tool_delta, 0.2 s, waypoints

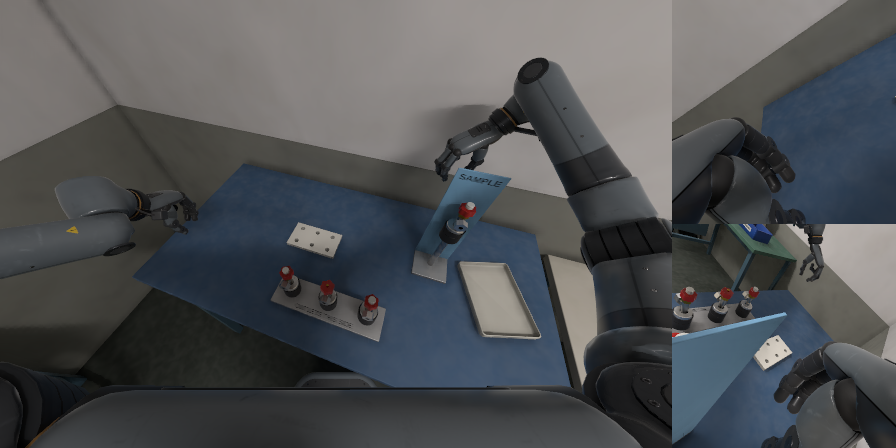R 321 396 482, -1 100 -1, -100 -1 -3, 35, tips 17 22 124, 26 73 125, 6 73 125, -13 40 67. L -401 473 374, 0 100 0, -1 0 -100, 27, tips 17 -25 124, 25 -68 124, 6 -69 124, -13 -40 67. Base. Head 0 52. Camera 696, 0 79 62, 100 0 0

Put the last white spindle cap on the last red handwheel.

R513461545500500520499t500500500i500499501m500500500r500500500 L500500500500500500500t500500500i501500500m500500500r500500500 B500500500
